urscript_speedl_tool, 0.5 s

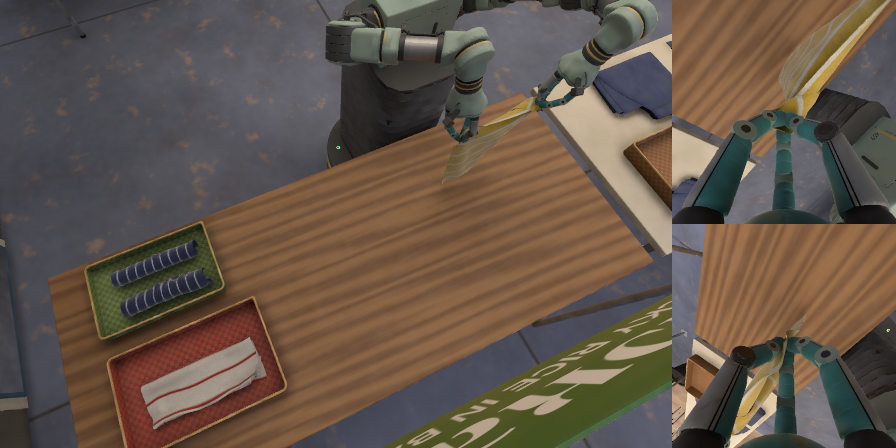R 334 846 587, 19 95 -23, -38 29 88, 0, tips 0 -6 148, 7 6 148, -5 7 148. L 548 818 679, -28 96 -3, -95 -28 -13, 0, tips 0 7 148, 7 0 147, -8 -5 149. Base. Camera 1203, 0 93 37, 100 -1 0

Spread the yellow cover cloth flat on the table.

speedl(in_tool([-0.003, -0.015, -0.019, 0.02, 0.08, -0.03]), a=5) # right
rq_move(217) # right
set_thumb([0.000, 0.000, 0.000]) # right
set_index([0.000, 0.000, 0.000]) # right
set_middle([0.000, 0.000, 0.000]) # right
speedl(in_tool([0.004, -0.007, 0.004, 0.02, 0.02, -0.01]), a=5) # left
rq_move(217) # left
set_thumb([0.000, 0.000, 0.000]) # left
set_index([0.000, 0.000, 0.000]) # left
set_middle([0.000, 0.000, 0.000]) # left
set_base([0.000, 0.000, 0.000])
